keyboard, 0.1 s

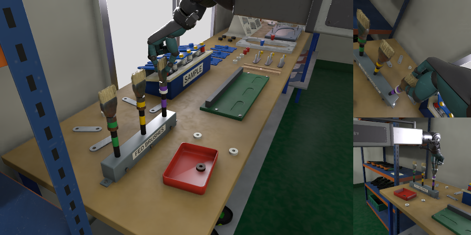R -43 264 695, 0 100 -1, -98 0 22, 11, tips 15 33 122, 23 60 122, 5 57 123, -9 30 72, -16 31 62. Camera 480, 0 53 85, 100 0 0

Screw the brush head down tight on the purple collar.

> e9 x11 ring 0 0 -1
